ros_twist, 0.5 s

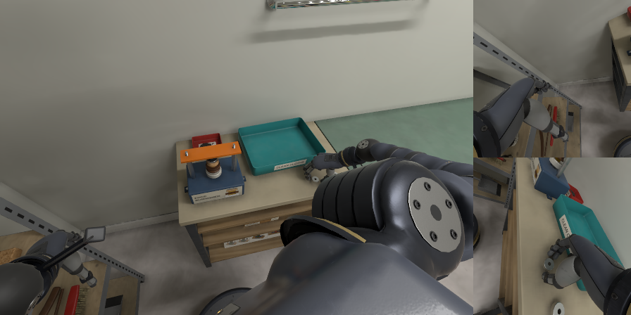R 221 -587 19, 0 0 -100, 91 42 0, 37, tips 15 21 125, 24 73 125, 6 73 125, -10 40 66, -21 39 59. L 421 120 201, 0 0 -100, -100 0 0, 96, tips 15 12 123, 21 -106 124, 4 -106 125, -13 -107 122, -28 -104 102. Base. Head -43 50. Camera 107 -53 685, 47 -44 -77, -68 -73 0

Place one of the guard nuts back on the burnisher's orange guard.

right_twist: {linear: {x: -0.001, y: 0.000, z: -0.003}, angular: {x: 0.00, y: 0.00, z: 0.00}}
right_gripper: {position: 0.027}
right_thumb: {thumb_x: 0.000, thumb_y: 0.012, thumb_z: 0.000}
right_index: {index_x: 0.000, index_y: -0.010, index_z: 0.000}
right_middle: {middle_x: 0.001, middle_y: -0.011, middle_z: 0.000}
right_ring: {ring_x: 0.000, ring_y: 0.000, ring_z: 0.000}
right_little: {little_x: 0.000, little_y: 0.000, little_z: 0.000}
left_twist: {linear: {x: 0.000, y: 0.000, z: 0.000}, angular: {x: 0.00, y: 0.00, z: 0.00}}
left_gripper: {position: 0.096}
left_thumb: {thumb_x: 0.000, thumb_y: 0.000, thumb_z: 0.000}
left_index: {index_x: 0.000, index_y: 0.000, index_z: 0.000}
left_middle: {middle_x: 0.000, middle_y: 0.000, middle_z: 0.000}
left_ring: {ring_x: 0.000, ring_y: 0.000, ring_z: 0.000}
left_little: {little_x: 0.000, little_y: 0.000, little_z: 0.000}
cmd_vel: {linear: {x: 0.000, y: 0.000}, angular: {z: 0.000}}
head: {pan: 0.00, tilt: 0.00}
